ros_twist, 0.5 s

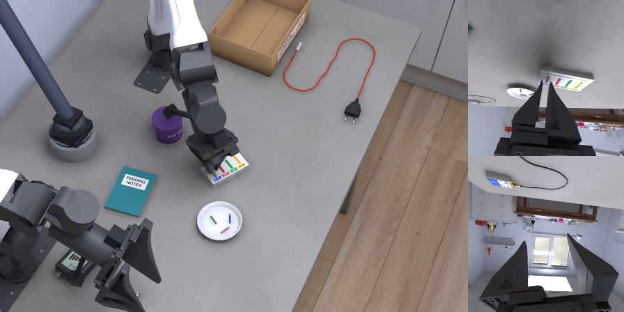R 351 -295 136, 92 3 -39, -15 95 -28, 75. L 299 55 30, 40 -25 -88, 52 86 -1, 13. Camera 716 -764 1343, -24 53 -81, 90 43 1

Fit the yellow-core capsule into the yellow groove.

right_twist: {linear: {x: 0.000, y: 0.000, z: 0.000}, angular: {x: 0.00, y: 0.00, z: 0.00}}
right_gripper: {position: 0.075}
left_twist: {linear: {x: 0.011, y: -0.007, z: -0.004}, angular: {x: -0.02, y: -0.03, z: 0.01}}
left_gripper: {position: 0.013}
